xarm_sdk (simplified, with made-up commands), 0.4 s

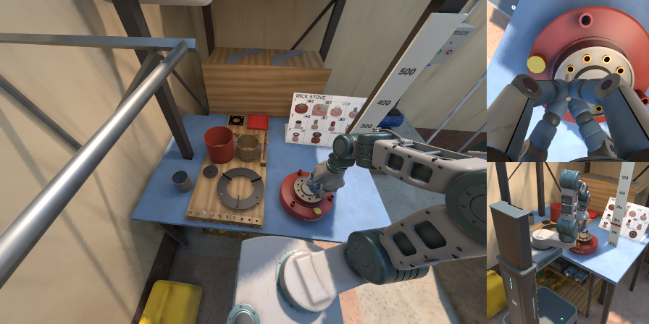R 365 -85 188, -1 1 -100, 99 -16 -1, 2, tips 0 -10 158, 11 0 158, 0 11 158, -10 0 158. Base. Head 7 53. Camera 13 172 794, 60 7 -79, 12 -99 0
arm.set_servo_cartesian([365.5, -85.0, 188.2, -179.4, -0.7, 80.8])
arm.set_gripper_position(12)
arm.move_thumb(0.0, -10.4, 158.0)
arm.move_index(11.3, 0.0, 158.0)
arm.move_middle(0.0, 10.9, 158.4)
arm.move_ring(-10.4, 0.0, 157.6)
base.move(0.0, 0.0, 0.0)
head.move(6.9, 52.6)

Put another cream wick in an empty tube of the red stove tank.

arm.set_servo_cartesian([375.0, -111.5, 170.9, -180.0, -0.4, 83.6])
arm.set_gripper_position(0)
arm.move_thumb(0.0, -0.6, 153.1)
arm.move_index(-3.5, 0.0, 150.2)
arm.move_middle(1.0, -4.1, 150.4)
arm.move_ring(1.4, 0.0, 151.1)
